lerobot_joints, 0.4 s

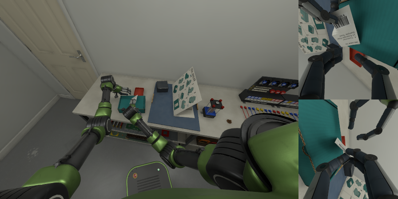R joints -35 12 93 -22 -80 43, 650 10 145, 95 -14 -29, 29 -5 96, 0, tips 0 -5 143, 12 2 145, -12 2 145. L joints -5 44 55 7 -85 -96, 742 48 155, 4 -73 -68, 31 66 -69, 30, tips 0 24 145, 12 -23 147, -12 -23 147. Torso joints 644. Base. Head -12 52. Camera 109 -14 843, 60 -13 -79, -21 -98 0
{"right_j1.pos": -34.5, "right_j2.pos": 12.1, "right_j3.pos": 92.7, "right_j4.pos": -22.2, "right_j5.pos": -79.7, "right_j6.pos": 42.5, "right_grip.pos": 0, "right_thumb_x.pos": 0.0, "right_thumb_y.pos": -5.2, "right_thumb_z.pos": 143.4, "right_index_x.pos": 11.5, "right_index_y.pos": 2.3, "right_index_z.pos": 145.4, "right_middle_x.pos": -11.5, "right_middle_y.pos": 2.2, "right_middle_z.pos": 145.3, "left_j1.pos": -5.1, "left_j2.pos": 43.8, "left_j3.pos": 55.2, "left_j4.pos": 6.8, "left_j5.pos": -85.0, "left_j6.pos": -96.2, "left_grip.pos": 24, "left_thumb_x.pos": 0.0, "left_thumb_y.pos": 24.5, "left_thumb_z.pos": 145.5, "left_index_x.pos": 11.5, "left_index_y.pos": -22.9, "left_index_z.pos": 147.0, "left_middle_x.pos": -11.5, "left_middle_y.pos": -22.6, "left_middle_z.pos": 146.6, "t1.pos": 644.2, "forward.pos": 0.0, "left.pos": 0.0, "turn_left.pos": 0.0, "pan.pos": -11.9, "tilt.pos": 51.9}

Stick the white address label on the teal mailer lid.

{"right_j1.pos": -34.6, "right_j2.pos": 12.0, "right_j3.pos": 89.4, "right_j4.pos": -22.8, "right_j5.pos": -77.1, "right_j6.pos": 43.7, "right_grip.pos": 0, "right_thumb_x.pos": 0.0, "right_thumb_y.pos": 0.7, "right_thumb_z.pos": 140.7, "right_index_x.pos": 11.5, "right_index_y.pos": -3.7, "right_index_z.pos": 142.9, "right_middle_x.pos": -11.5, "right_middle_y.pos": -4.4, "right_middle_z.pos": 141.8, "left_j1.pos": -10.1, "left_j2.pos": 42.7, "left_j3.pos": 55.1, "left_j4.pos": 5.5, "left_j5.pos": -83.2, "left_j6.pos": -91.4, "left_grip.pos": 24, "left_thumb_x.pos": 0.0, "left_thumb_y.pos": 24.8, "left_thumb_z.pos": 145.6, "left_index_x.pos": 11.5, "left_index_y.pos": -23.3, "left_index_z.pos": 147.0, "left_middle_x.pos": -11.5, "left_middle_y.pos": -23.3, "left_middle_z.pos": 146.9, "t1.pos": 644.2, "forward.pos": 0.0, "left.pos": 0.0, "turn_left.pos": 0.0, "pan.pos": -11.8, "tilt.pos": 52.0}
